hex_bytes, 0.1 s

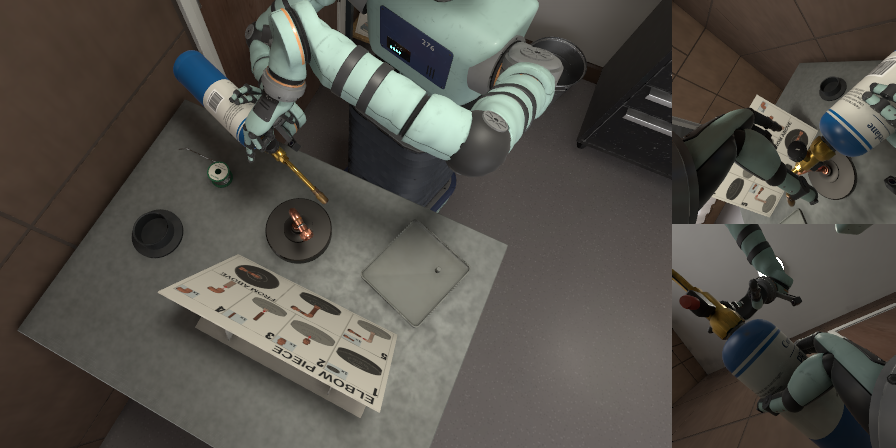R -199 698 458, -62 -39 -68, 27 -92 28, 65, tips 13 3 104, 17 82 106, 4 78 106. L -119 642 377, 8 100 5, 70 -9 71, 61, tips 13 11 103, 13 -89 104, 6 -37 62. Base. Camera 979, -1 95 32, 100 1 0

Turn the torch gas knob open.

8008008008008008006158008008008008008008008008007EC84382E97983088E3ED800800800800800800800800800800800800
